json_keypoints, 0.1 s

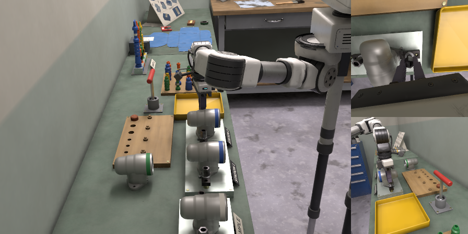R 582 -159 92, 0 -1 -100, 17 -99 1, 18. Base. Camera 600 1145 746, 6 -88 -46, -100 -4 -5
{"arm": {"points": [582.1, -157.7, 212.0, 579.0, -139.9, 91.8, 585.3, -177.4, 92.1]}, "base": [0.0, 0.0, 0.000]}

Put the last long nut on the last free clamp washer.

{"arm": {"points": [583.0, -157.5, 205.0, 581.5, -148.6, 84.9, 584.8, -168.4, 85.0]}, "base": [0.0, -0.1, 0.000]}
